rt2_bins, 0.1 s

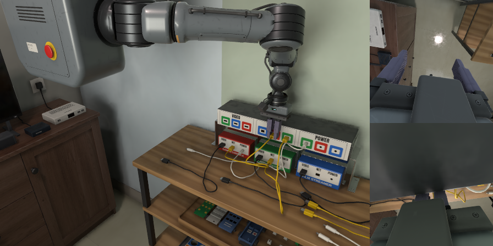R 444 -460 160, -7 -1 -100, 0 -100 1, 14. L 360 370 359, 0 0 -100, 0 -100 0, 94. Base. Camera -472 -781 704, 69 55 -46, 60 -80 -5

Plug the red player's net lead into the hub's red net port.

0 128 128 128 128 128 128 177 128 128 128 128 128 128 0 128 128 128
